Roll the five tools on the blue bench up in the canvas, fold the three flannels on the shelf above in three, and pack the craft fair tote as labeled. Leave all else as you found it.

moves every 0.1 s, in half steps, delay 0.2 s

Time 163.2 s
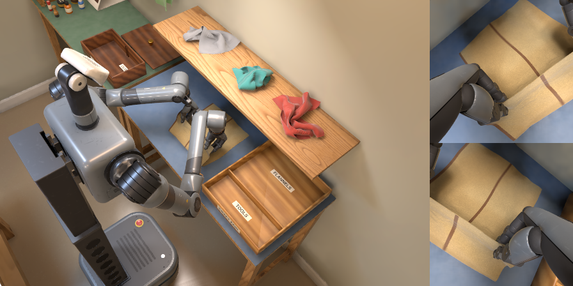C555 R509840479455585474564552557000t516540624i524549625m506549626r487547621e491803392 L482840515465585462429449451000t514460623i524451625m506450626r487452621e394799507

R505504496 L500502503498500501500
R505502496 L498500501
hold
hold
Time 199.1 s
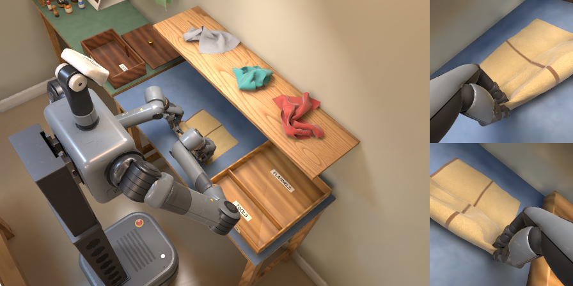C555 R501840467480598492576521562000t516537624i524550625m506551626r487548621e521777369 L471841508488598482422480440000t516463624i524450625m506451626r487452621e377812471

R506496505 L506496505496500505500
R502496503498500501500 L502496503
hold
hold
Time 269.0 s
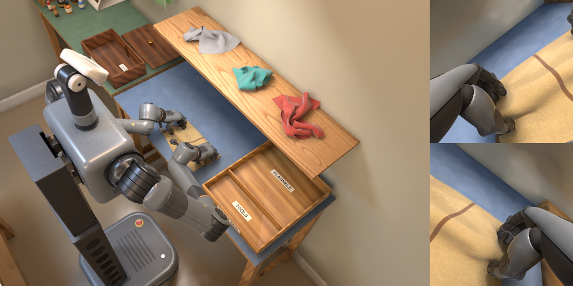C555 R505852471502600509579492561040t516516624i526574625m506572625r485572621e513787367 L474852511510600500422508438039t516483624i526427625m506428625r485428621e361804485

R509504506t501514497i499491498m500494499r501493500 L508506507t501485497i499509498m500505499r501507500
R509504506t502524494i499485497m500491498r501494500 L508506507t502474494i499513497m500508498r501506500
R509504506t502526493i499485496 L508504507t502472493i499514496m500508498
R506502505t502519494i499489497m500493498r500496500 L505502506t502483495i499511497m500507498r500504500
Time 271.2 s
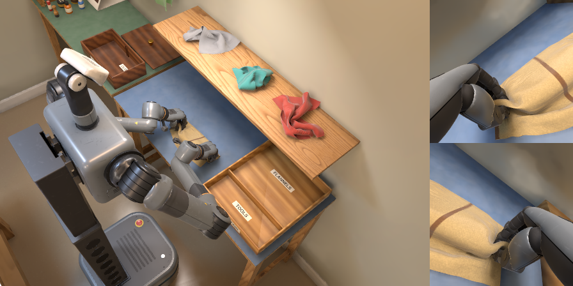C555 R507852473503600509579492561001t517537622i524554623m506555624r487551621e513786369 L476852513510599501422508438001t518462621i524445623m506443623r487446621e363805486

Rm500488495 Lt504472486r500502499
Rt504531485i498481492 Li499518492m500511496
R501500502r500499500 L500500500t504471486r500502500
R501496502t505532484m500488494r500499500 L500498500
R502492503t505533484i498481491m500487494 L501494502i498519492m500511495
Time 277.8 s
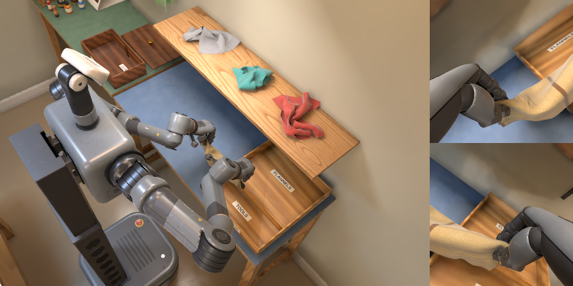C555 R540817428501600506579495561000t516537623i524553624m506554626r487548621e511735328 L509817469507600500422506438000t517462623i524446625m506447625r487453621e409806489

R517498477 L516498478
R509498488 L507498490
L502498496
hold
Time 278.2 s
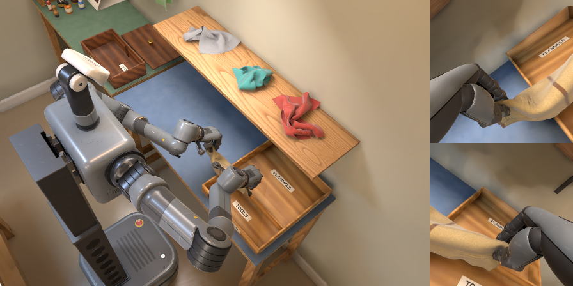C555 R546817421501600507579495561000t516537623i524553624m506554626r487548621e508726326 L514816462507600500422505438000t517462623i524446625m506447625r487453621e418802490

hold
hold
hold
R499498498
hold
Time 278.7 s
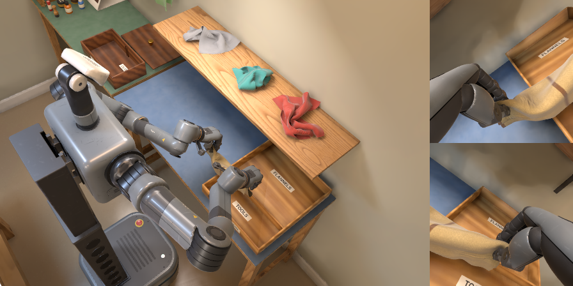C555 R546817421501600507579495561000t516537623i524553624m506554626r487548621e508726326 L515816461507600500422506438000t517462623i524446625m506447625r487453621e419802489

Re496508495
hold
Re493518488
Re493528490
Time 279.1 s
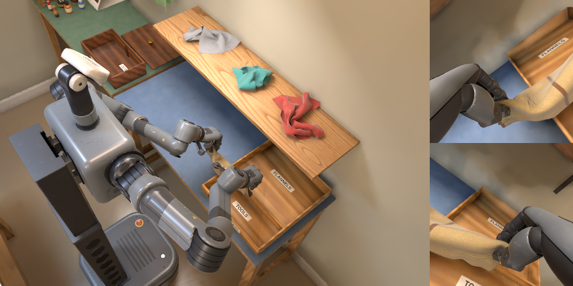C555 R546816421501600506579495561000t516537623i524553624m506554626r487548621e507726326 L515816461507600500422506438000t517462623i524446625m506447625r487453621e419802489

Re490530483
Re488538484
Re484552482
Re483562480
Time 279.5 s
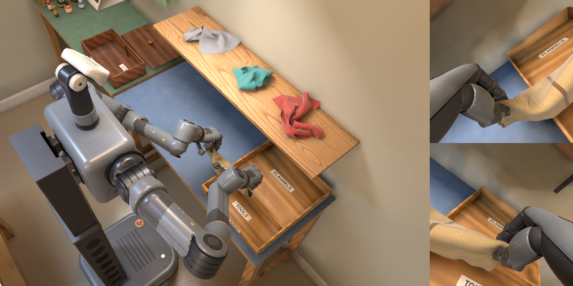C555 R546816421501600507579495561000t516537623i524553624m506554626r487548621e505734322 L515816461507600500422506438000t517462623i524446625m506447625r487453621e419802489

Re477572483
Re472576483
R499500498e467586490
Re464590495
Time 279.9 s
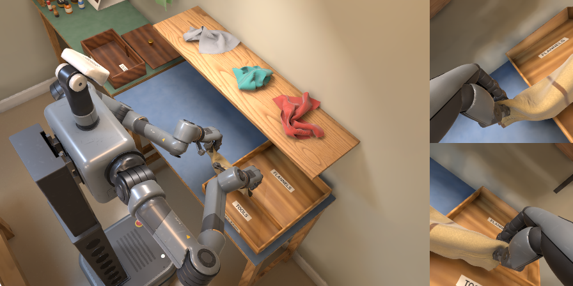C555 R546816421501600507579495561000t516537623i524553624m506554626r487548621e502744319 L515816461507600500422505438000t517462623i524446625m506447625r487453621e419802489

Re461592505
Re458594511
Re460586517
hold
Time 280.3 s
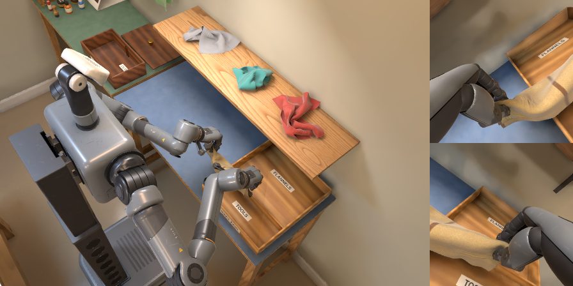C555 R546816421501600507579495562000t516537623i524553624m506554626r487548621e494763318 L515816461507600500422506438000t517462623i524446625m506447625r487453621e419802489

R500500500e492516506
R500500500
hold
hold
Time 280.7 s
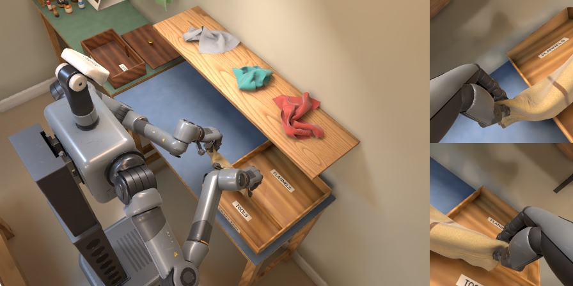C555 R546817421501600507579495562000t516537623i524553624m506554626r487548621e488774320 L515816461507600500422506438000t517462623i524446625m506447625r487453621e419802489

hold
R499498498 L500500500
R506498491 L507500492
R514500482 L514500482
R524500469 L521498469
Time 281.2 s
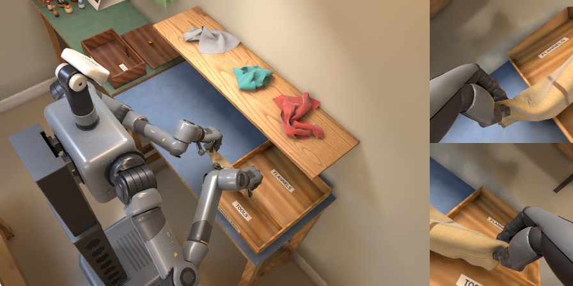C555 R546816421501600507579495562000t516537623i524553624m506554626r487548621e488775321 L515817461507600500422505438000t517462623i524446625m506447625r487453621e419802489

R530500460 L530498460
R532502456 L532500456
R533500455 L532500456e536484475
R533498457 L532500456e542478486
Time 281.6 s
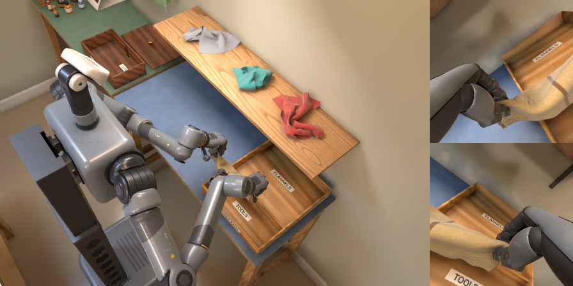C555 R552817414501600507579495562000t516537623i524553624m506554626r487548621e486772318 L520817454507600500422505438000t517462623i524446625m506447625r487453621e424800485

R533500457 L531500459e545472493
R531502459 L531504461e543468497
R528502461 L529504463e540466497
R526506465 L525506466e536468498
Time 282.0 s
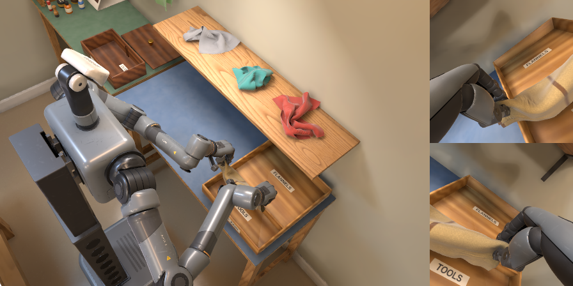C555 R559817405501600507579495562000t516537623i524553624m506554626r487548621e484768315 L527817445507600500422505438000t517462623i524446625m506447625r487453621e433796481

R521510469 L521508469e532472496
R518514474 L516514475e525478496
R513516480 L511516482e518484497
R509518488 L509518488e512488499
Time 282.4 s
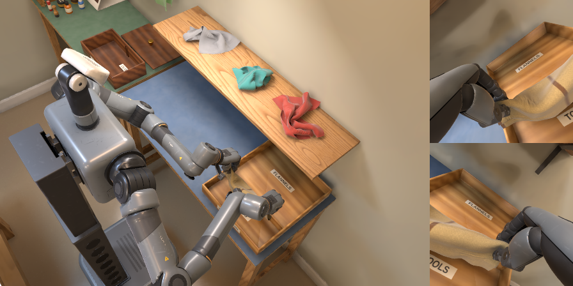C555 R564819397501600507579495562000t516537623i524553624m506554626r487548621e483765313 L533819438507600500422505438000t517462623i524446625m506447625r487453621e441789480

R504522495 L504522495e507492502
R502524499 L500526500e503494508
R500526500 L500526500e503494508
R497524500 L500524500e503494508
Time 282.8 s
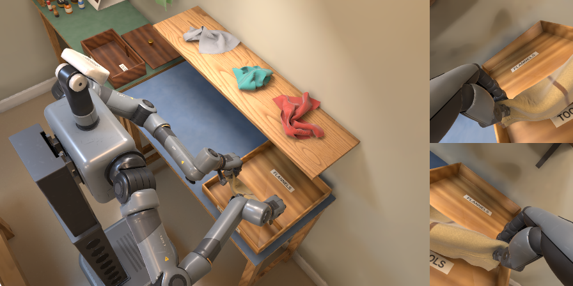C555 R566824395501600507579495562000t516537623i524553624m506554626r487548621e483766313 L535823435507600500422505438000t517462623i524446625m506447625r487453621e444786480

R498518501 L498520501e503494508
R500512500 L498512501e504492509
R500506500 Le506490508
L498500501
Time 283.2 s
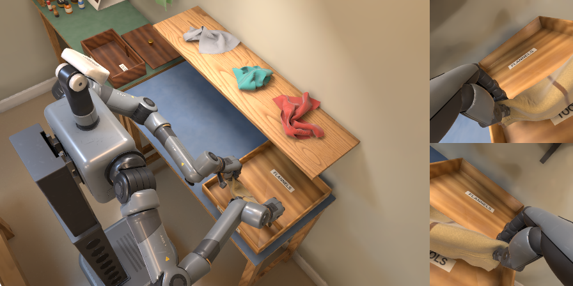C555 R566829395501600507579495562000t516537623i524553624m506554626r487548621e483769315 L535829435508600499422505438000t517462623i524446625m506447625r487453621e445785482

hold
hold
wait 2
R499502498 L500504500e505494504
R499508498 L499508498e508490507
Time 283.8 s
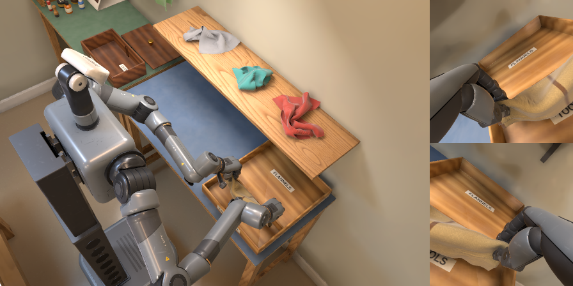C555 R566829395501600507579495562000t516537623i524553624m506554626r487548621e483769315 L535829435508600499422505438000t517462623i524446625m506447625r487453621e445784483

R499514498 L497514500e506490505
R497516500 L497518500e504492505
R497518500 L497520500e505492504
R497520500498500501500 L497520500501502502500e505492504
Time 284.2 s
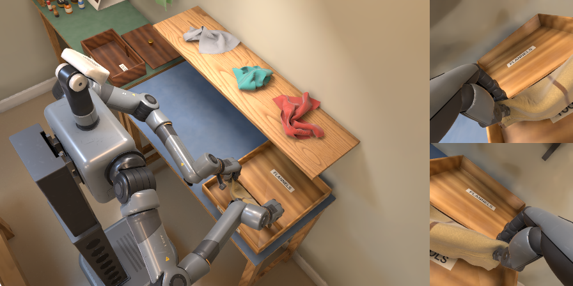C555 R566831395501600507579495562000t516537623i524553624m506554626r487548621e482770315 L534831435508600499422505438000t517462623i524446625m506447625r487453621e446782484

R499520498 L497520500500502503500e505492504
R499520498498500501500 L497518500e505492504
R496518498498500501500 L496518498498500501500e505492504
R495516496497500502500 L496516498497500502500e506492501
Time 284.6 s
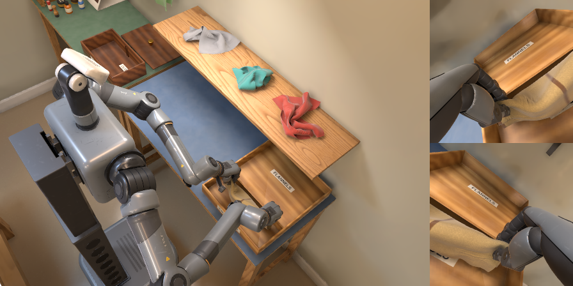C555 R565836395501600506579496562000t516537623i524553624m506554626r487548621e482771316 L534836435507600499421505438000t517462623i524446625m506447625r487453621e447781484

R494512495498500504500 L494512495496500505500e506492501
R491508494496500505500 L491510494496500505500e507490502
R488508491495500506500 L488508491495500506500e506490505
R487506490495498506500 L487506492495500506500e505490506
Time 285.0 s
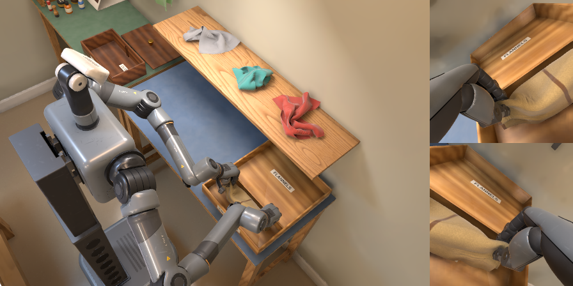C555 R564839393498600504579499562000t516537623i524553624m506554626r487548621e482772316 L533839433504600497421501438000t517462623i524446625m506447625r487453621e449778485

R488506491495498506500 L487504492496500505500e505490504
R491504494496500505500 L491504494496500505500e505490504
R495502496 L495504496e508488504
R496500498 Le508488504
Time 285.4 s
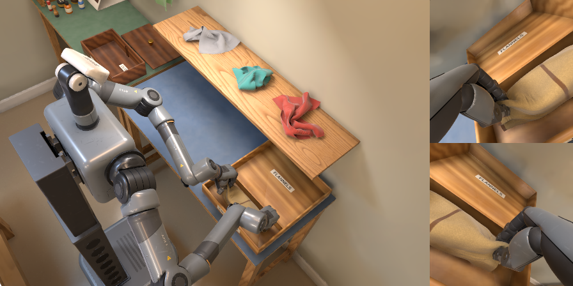C555 R562840392494600501578504562000t516537623i524553624m506554626r487548621e483770315 L530840432500600494421497438000t517462623i524446625m506447625r487453621e449777486

hold
hold
hold
hold
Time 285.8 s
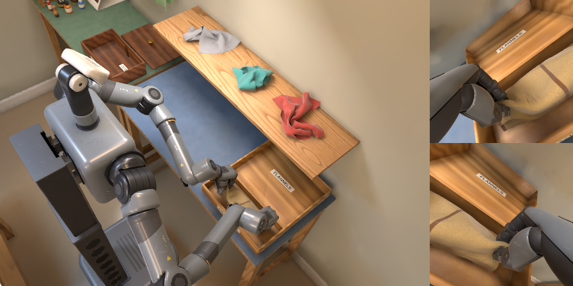C555 R561841391493600500578505562000t516537623i524553624m506554626r487548621e483770315 L530841431499600493422495438000t517462623i524446625m506447625r487453621e451775486

hold
hold
hold
hold
